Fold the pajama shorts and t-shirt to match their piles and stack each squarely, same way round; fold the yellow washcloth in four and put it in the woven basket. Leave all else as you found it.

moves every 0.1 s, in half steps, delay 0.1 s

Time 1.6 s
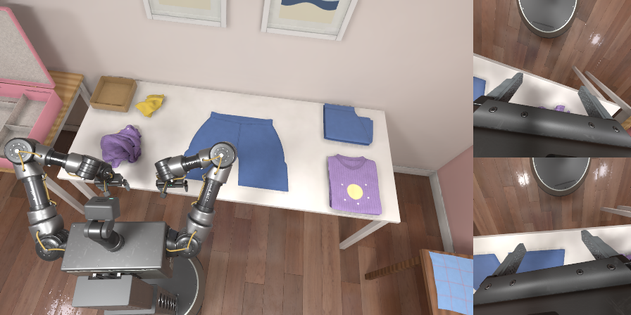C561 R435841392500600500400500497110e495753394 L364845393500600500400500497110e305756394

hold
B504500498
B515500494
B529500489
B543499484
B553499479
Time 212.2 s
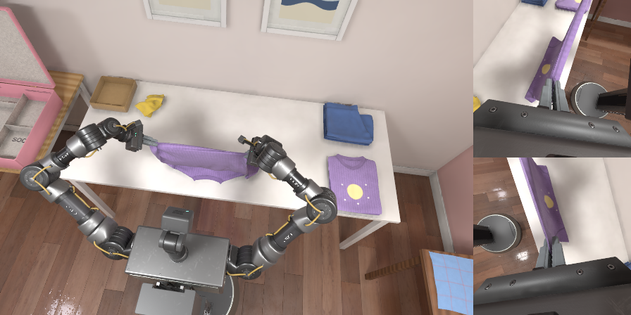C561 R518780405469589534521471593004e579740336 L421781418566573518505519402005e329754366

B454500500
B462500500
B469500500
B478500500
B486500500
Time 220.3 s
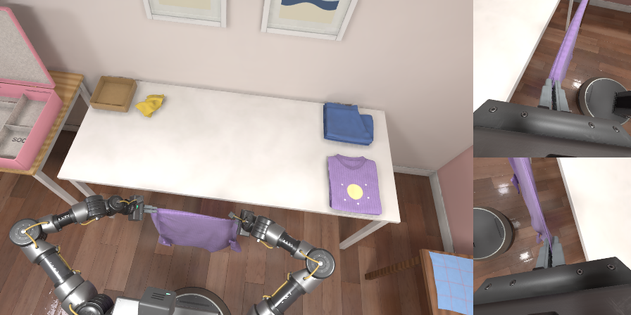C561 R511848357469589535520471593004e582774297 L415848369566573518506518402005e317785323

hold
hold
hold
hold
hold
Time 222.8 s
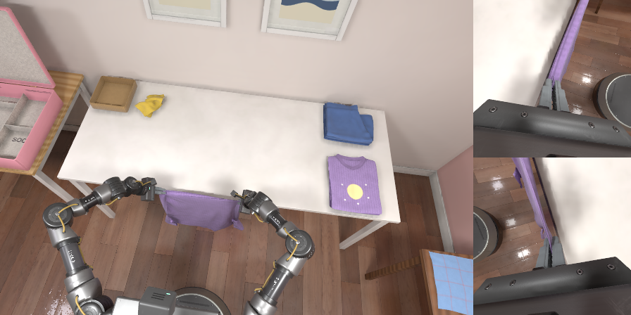C561 R516864387473590533521472594004e568784315 L419864399559578522506523403005e337790339

R500498500
hold
hold
hold
B503500500
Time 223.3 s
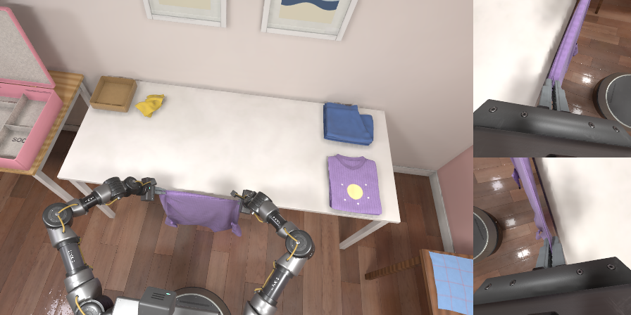C561 R515864387473590533521472594004e568784315 L419864399559578522506523403005e337790339

B509500500
B517500500
B524500500
R500502504500500500500 B531500500
B537500500
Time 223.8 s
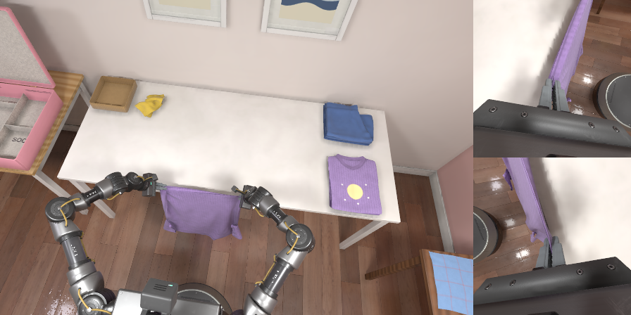C561 R517864396473590533521471594004e570784324 L420864409559578522506524403005e338790349

B543500500
B550500500
R502502502 B556500500
B559500500
B563500500
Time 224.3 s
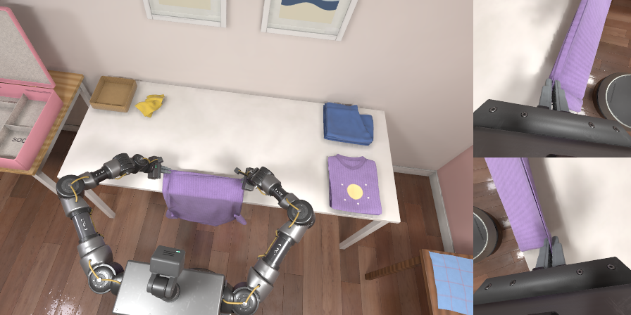C561 R520864420473590534521471594004e573784345 L423864432559578522506523403005e341790369

B568500500
B571500500
B572500500
B574500500
B575500500
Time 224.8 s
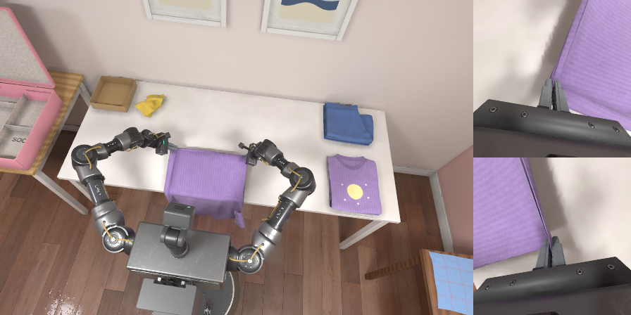C561 R525864456473590533521472594004e578784380 L428864468559578522506523403005e346790405

B575500500
B574500500
B573500500
R500498500 B571500500
B567500500
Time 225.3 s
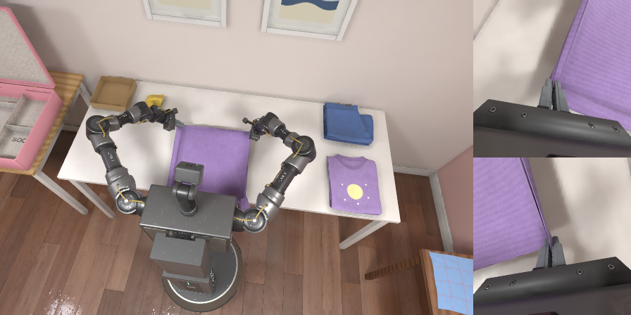C561 R530864495473590533521472594004e583784419 L433864507559578522506523403005e351790443

B562500500
B558500500
B554500500
B550500500
B543500500
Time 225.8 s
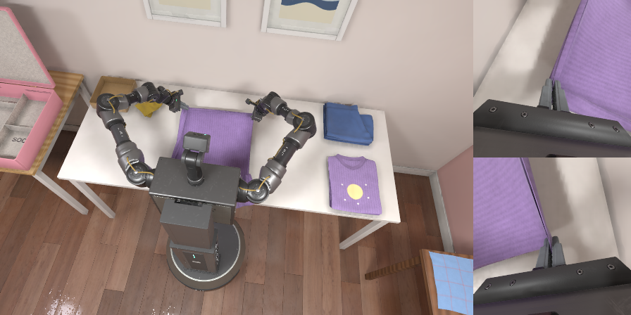C561 R535864528473590533521472594004e588784456 L438864540559578522506523403005e356790481

B537500500
B530500500
B523500500
B516500500
B508500500
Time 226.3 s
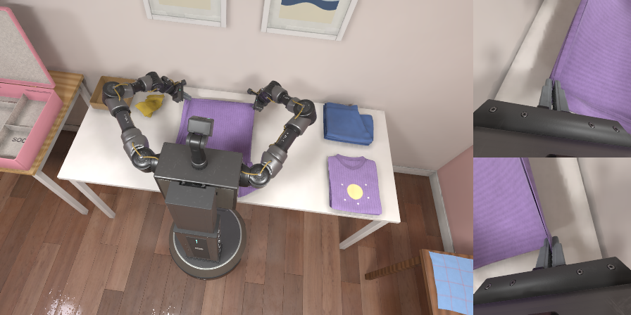C561 R537864543473590533521472594004e590784469 L440864555559578522506523403005e358790494

hold
hold
hold
hold
hold
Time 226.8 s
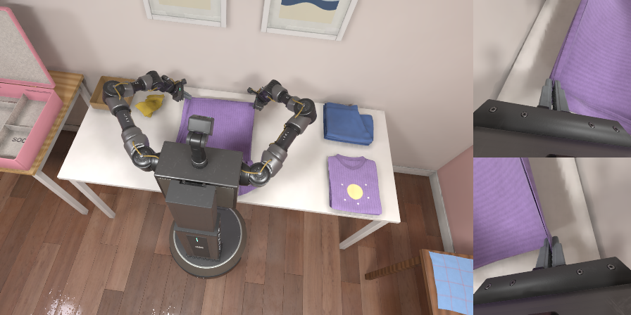C561 R537864543473590534521471594004e590784471 L440864555559578522506523403005e358790496

R500500500
hold
hold
hold
R501506506500500498500 L501506506500500502500
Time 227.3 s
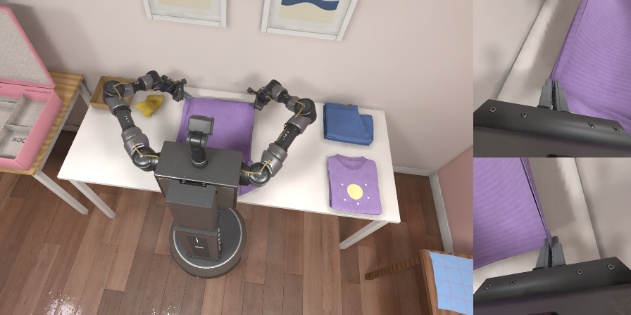C561 R537864543473590534521471594004e590784471 L440864555559578522506523403005e358790496

R500512514500502496500 L499512512500500504500
R501520522499502494500 L499520522501500508500
R501524528499502492500 L497526529501498510500
R500528532497502490500 L500528532501498512500
R500530532497502490500 L500528532501498512500
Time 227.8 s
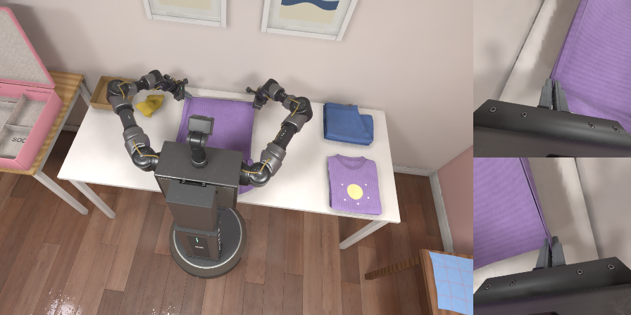C561 R537869549479592533521472594004e583786476 L440869561554581523505524403005e364791499

R499530528499502490500 L500528530501498512500
R503532526 L497532527
R503534522502502496500 L498534520503500506500
R504536518 L498534518
R502538514 L500534516
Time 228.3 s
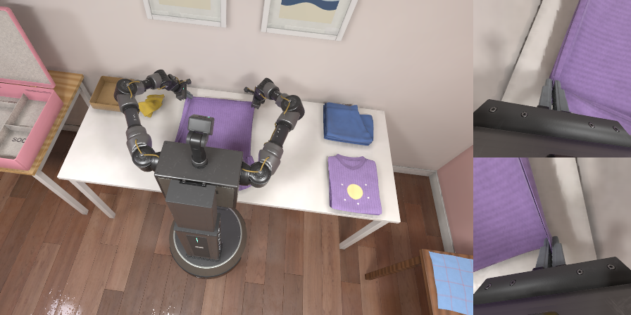C561 R537876555484593532520471594004e577790481 L440876567549584524504525403005e370794502

R502538514500500500500 L500534514500500500500
R501532512 L501530512
R501524510 L499522510
hold
R502504502 L498504500
